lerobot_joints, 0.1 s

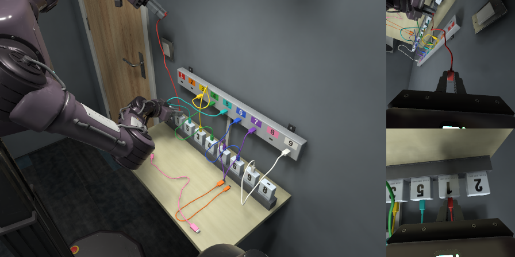R joints 40 2 -96 70 37 -53 -124, 540 138 114, 85 18 -49, -21 98 0, 11. L joints 63 75 -34 115 -71 4 86, 539 252 488, 61 -45 -66, 65 75 10, 15. Torso joints 947. Base. Camera 174 -731 796, 35 69 -63, 89 -45 0
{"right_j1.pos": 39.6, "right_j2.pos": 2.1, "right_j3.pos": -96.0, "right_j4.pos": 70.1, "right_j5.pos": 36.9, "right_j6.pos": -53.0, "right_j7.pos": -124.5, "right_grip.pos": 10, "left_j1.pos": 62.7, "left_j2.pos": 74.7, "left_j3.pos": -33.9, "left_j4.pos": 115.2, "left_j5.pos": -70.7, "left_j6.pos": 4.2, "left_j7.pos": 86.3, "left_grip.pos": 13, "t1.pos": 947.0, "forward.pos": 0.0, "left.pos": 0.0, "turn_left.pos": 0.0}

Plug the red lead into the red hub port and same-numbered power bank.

{"right_j1.pos": 39.3, "right_j2.pos": 2.5, "right_j3.pos": -95.0, "right_j4.pos": 70.8, "right_j5.pos": 35.1, "right_j6.pos": -53.7, "right_j7.pos": -124.5, "right_grip.pos": 0, "left_j1.pos": 63.0, "left_j2.pos": 74.7, "left_j3.pos": -33.8, "left_j4.pos": 115.3, "left_j5.pos": -70.9, "left_j6.pos": 4.3, "left_j7.pos": 86.5, "left_grip.pos": 0, "t1.pos": 946.3, "forward.pos": 0.1, "left.pos": 0.0, "turn_left.pos": 0.0}
